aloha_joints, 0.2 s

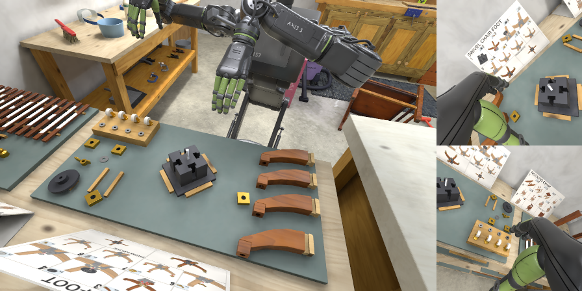R joints -50 83 99 124 97 -101 28, 306 -411 1125, 0 1 -100, 100 -2 0, 96, tips 15 -12 123, 21 106 124, 4 106 125, -13 107 122, -28 104 102. L joints 98 11 -73 95 62 -102 77, 493 -35 1070, 0 0 -100, -100 0 0, 96, tips 15 12 123, 21 -106 124, 4 -106 125, -13 -107 122, -28 -104 102. Torso joints 370. Base. Camera 965 128 1385, -66 -23 -72, -40 91 7
[1.704, 0.186, -1.275, 1.654, 1.075, -1.779, 1.340, 1.00, 0.015, 0.012, 0.123, 0.021, -0.106, 0.124, 0.004, -0.106, 0.125, -0.013, -0.107, 0.122, -0.028, -0.104, 0.102, -0.867, 1.444, 1.730, 2.157, 1.685, -1.757, 0.493, 1.00, 0.015, -0.012, 0.123, 0.021, 0.106, 0.124, 0.004, 0.106, 0.125, -0.013, 0.107, 0.122, -0.028, 0.104, 0.102, 0.370, 0.000, 0.000, 0.000]

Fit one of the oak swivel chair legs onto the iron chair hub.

[1.704, 0.186, -1.275, 1.653, 1.075, -1.779, 1.339, 1.00, 0.015, 0.012, 0.123, 0.021, -0.106, 0.124, 0.004, -0.106, 0.125, -0.013, -0.107, 0.122, -0.028, -0.104, 0.102, -0.740, 1.437, 1.592, 2.153, 1.666, -1.763, 0.513, 1.00, 0.015, -0.012, 0.123, 0.021, 0.106, 0.124, 0.004, 0.106, 0.125, -0.013, 0.107, 0.122, -0.028, 0.104, 0.102, 0.370, 0.000, 0.000, 0.000]
